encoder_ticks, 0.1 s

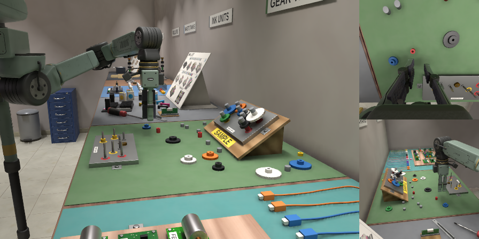R joints -56 104 73 121 69 97 112, 609 -52 893, -1 -1 -100, -1 -100 1, 24. Torso joints 568. Base. Camera 505 -1003 1102, 21 95 -23, 98 -21 0
1414,3226,2878,3422,2831,3152,3324,24,568,0,0,2048

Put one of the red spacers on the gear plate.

1411,3216,2907,3382,2865,3147,3370,24,568,0,0,2048
